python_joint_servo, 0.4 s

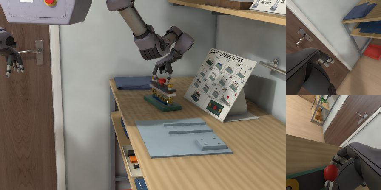R joints 31 20 67 54 -95 -81, 544 -339 127, -1 0 -100, 20 98 -1, 35, tips 14 25 124, 23 75 125, 5 74 125, -12 41 59, -27 38 54. L joints -34 33 137 11 -63 26, 320 340 175, 0 0 -100, -100 0 0, 96, tips 15 12 123, 26 -105 124, 5 -106 125, -16 -106 122, -40 -102 103. Torso joints 605. Base. Camera -1368 -649 589, 94 20 -27, 21 -98 1
right.servo_j([0.550, 0.352, 1.163, 0.945, -1.665, -1.416])
right.gripper.move(0.035)
right.move_thumb(0.014, 0.025, 0.124)
right.move_index(0.023, 0.075, 0.125)
right.move_middle(0.005, 0.074, 0.125)
right.move_ring(-0.012, 0.041, 0.059)
right.move_little(-0.027, 0.038, 0.054)
left.servo_j([-0.592, 0.574, 2.388, 0.200, -1.108, 0.458])
left.gripper.move(0.096)
left.move_thumb(0.015, 0.012, 0.123)
left.move_index(0.026, -0.105, 0.124)
left.move_middle(0.005, -0.106, 0.125)
left.move_ring(-0.016, -0.106, 0.122)
left.move_little(-0.040, -0.102, 0.103)
torso.move(0.605)
base.move(0.000, 0.000, 0.000)

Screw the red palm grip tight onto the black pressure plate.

right.servo_j([0.413, 0.375, 1.362, 0.925, -1.488, -1.085])
right.gripper.move(0.019)
right.move_thumb(0.017, 0.044, 0.119)
right.move_index(0.022, 0.066, 0.124)
right.move_middle(0.005, 0.065, 0.122)
right.move_ring(-0.012, 0.041, 0.057)
right.move_little(-0.027, 0.040, 0.051)
left.servo_j([-0.591, 0.573, 2.388, 0.199, -1.108, 0.457])
